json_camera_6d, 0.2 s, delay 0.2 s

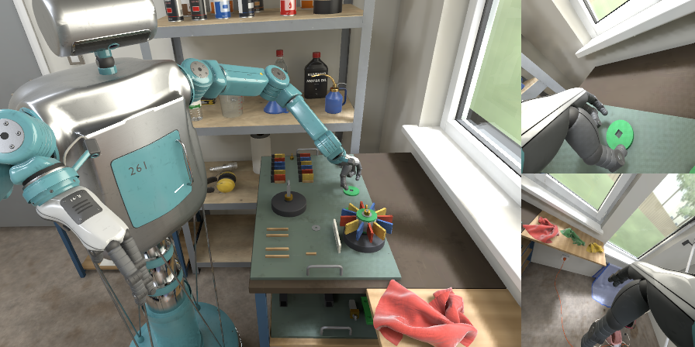R -203 143 486, 6 85 52, 81 26 -52, 96, tips 15 -12 123, 21 106 124, 4 106 125. L 336 36 1235, 18 89 41, -68 41 -61, 43, tips 16 -7 119, 15 -86 119, 6 -44 74. Base. Camera 1541, -6 -85 -52
{"right": {"position": [-0.203, 0.143, 0.486], "rotation": [0.581, -0.453, 0.677, 0.812, 0.265, -0.520], "gripper": 0.096, "thumb": [0.015, -0.012, 0.123], "index": [0.021, 0.106, 0.124], "middle": [0.004, 0.106, 0.125]}, "left": {"position": [0.336, 0.036, 1.235], "rotation": [0.715, 0.170, -0.678, -0.677, 0.414, -0.609], "gripper": 0.043, "thumb": [0.016, -0.007, 0.119], "index": [0.015, -0.086, 0.119], "middle": [0.006, -0.044, 0.074]}, "base": [0.000, 0.000, 0.000]}

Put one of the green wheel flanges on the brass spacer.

{"right": {"position": [-0.203, 0.143, 0.486], "rotation": [0.581, -0.453, 0.677, 0.812, 0.265, -0.520], "gripper": 0.096, "thumb": [0.015, -0.012, 0.123], "index": [0.021, 0.106, 0.124], "middle": [0.004, 0.106, 0.125]}, "left": {"position": [0.337, 0.051, 1.243], "rotation": [0.714, 0.166, -0.680, -0.676, 0.415, -0.609], "gripper": 0.043, "thumb": [0.016, -0.007, 0.119], "index": [0.015, -0.086, 0.119], "middle": [0.006, -0.044, 0.074]}, "base": [0.000, 0.000, 0.000]}
